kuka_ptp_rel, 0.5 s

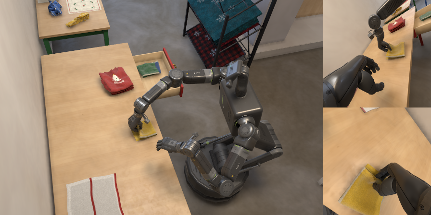R joints 102 6 -94 47 88 -76 26, 646 -35 822, -39 -11 -92, 88 25 -40, 0, tips 16 42 123, 21 57 125, 4 56 125, -12 51 122, -27 53 109. L joints 57 43 -18 115 70 -83 1, 525 192 932, 18 -17 -97, -72 65 -24, 39, tips 15 -19 124, 21 -74 126, 4 -74 126, -13 -74 122, -28 -77 110. Torso joints 174. Base. Camera 780 1009 2383, -15 -60 -78, -98 17 6

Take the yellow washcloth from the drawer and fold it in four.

R: PTP_REL {A1 -0.92, A2 -2.65, A3 0.32, A4 -5.65, A5 0.47, A6 -0.42, A7 -2.99}
L: GRIP(39.6)
